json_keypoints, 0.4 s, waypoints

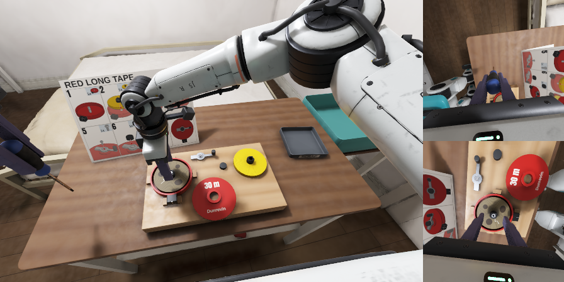R 441 82 889, 0 0 -100, -100 -2 0, 56. L 396 336 1045, 0 0 -100, 100 5 0, 29. Base. Head -8 50. Camera 146 -11 1348, 64 -9 -77, -14 -99 0
{"right": {"points": [441.1, 82.3, 1009.3, 478.7, 82.6, 889.2, 402.7, 80.8, 889.4]}, "left": {"points": [396.3, 336.2, 1165.3, 420.5, 337.3, 1045.2, 371.6, 334.7, 1045.4]}, "base": [0.0, 0.0, 0.000], "head": [-0.140, 0.872]}

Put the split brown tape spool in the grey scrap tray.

{"right": {"points": [441.1, 80.3, 974.1, 478.8, 81.6, 854.1, 402.9, 79.8, 854.2]}, "left": {"points": [396.3, 336.2, 1165.6, 416.5, 337.1, 1045.6, 375.5, 334.9, 1045.7]}}
